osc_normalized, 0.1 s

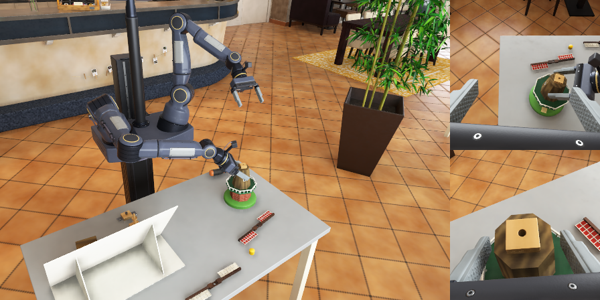R 535 258 155, 24 73 -64, 95 -31 0, 83. L 394 381 421, 77 -5 -64, -7 -100 0, 110. Base. Camera 1480 -535 1018, -69 50 -52, 56 83 5

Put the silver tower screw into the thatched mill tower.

[-0.017, -0.049, 0.039, 0.000, 0.000, 0.000, -0.50, 0.000, 0.000, 0.000, 0.000, 0.000, 0.000, -1.00, 0.000, 0.000, 0.000]
